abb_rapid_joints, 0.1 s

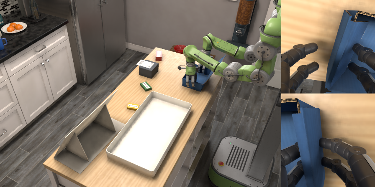R joints -6 -10 48 67 139 129 -128, 487 -128 900, 2 10 -99, -2 -99 -10, 2, tips 18 -26 145, 18 -7 141, -18 -6 142, -18 -25 145. L joints -11 -6 66 41 126 142 -124, 483 115 938, -16 1 -99, 19 -98 -4, 55, tips 18 47 147, 18 -25 146, -18 -24 146, -18 44 147. Torso joints 798. Base. Camera 20 1624 2133, 39 -66 -64, -87 -50 -1
T_ROB_R: MoveAbsJ [-6.4,-10.5,48.3,66.8,139.4,129.0,-127.6], vmax, fine, tool0;
T_ROB_R: g_MoveTo 2.4;
T_ROB_R: Set_thumb [17.9,-25.8,145.0];
T_ROB_R: Set_index [18.4,-7.4,140.6];
T_ROB_R: Set_middle [-18.4,-6.5,141.8];
T_ROB_R: Set_ring [-18.4,-25.1,145.1];
T_ROB_L: MoveAbsJ [-10.7,-6.3,66.1,41.2,125.7,142.4,-123.7], vmax, fine, tool0;
T_ROB_L: g_MoveTo 55.4;
T_ROB_L: Set_thumb [18.4,46.6,146.7];
T_ROB_L: Set_index [18.4,-24.8,145.5];
T_ROB_L: Set_middle [-18.4,-23.7,145.6];
T_ROB_L: Set_ring [-18.4,44.0,146.7];
Set_torso [798.0];
Set_base [0.0,0.0,0.0];

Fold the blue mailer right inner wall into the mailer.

T_ROB_R: MoveAbsJ [-6.8,-9.7,47.2,65.7,139.2,128.3,-126.8], vmax, fine, tool0;
T_ROB_R: g_MoveTo 0.0;
T_ROB_R: Set_thumb [18.0,-5.4,137.9];
T_ROB_R: Set_index [18.4,-28.6,125.0];
T_ROB_R: Set_middle [-18.4,-30.0,124.6];
T_ROB_R: Set_ring [-18.4,4.8,132.9];
T_ROB_L: MoveAbsJ [-10.7,-1.4,65.2,35.2,121.8,148.3,-118.9], vmax, fine, tool0;
T_ROB_L: g_MoveTo 55.5;
T_ROB_L: Set_thumb [18.4,38.6,146.7];
T_ROB_L: Set_index [18.4,-38.8,146.5];
T_ROB_L: Set_middle [-18.4,-38.7,146.6];
T_ROB_L: Set_ring [-18.4,38.2,146.7];
